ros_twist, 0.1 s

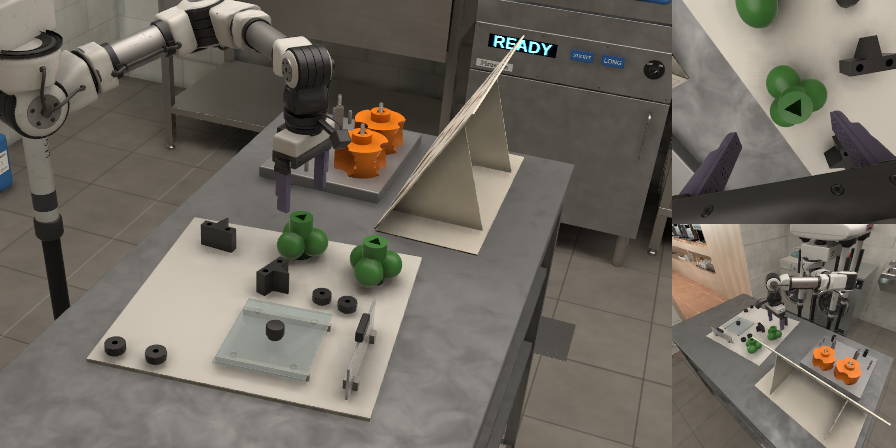R 711 82 999, 0 0 -100, -22 -98 0, 95. Base. Camera 1216 -1181 1760, -28 81 -52, 93 36 5

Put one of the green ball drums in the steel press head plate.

twist: {linear: {x: -0.002, y: -0.080, z: -0.015}, angular: {x: 0.02, y: 0.01, z: -0.03}}
gripper: {position: 0.095}
cmd_vel: {linear: {x: 0.000, y: 0.000}, angular: {z: 0.00}}
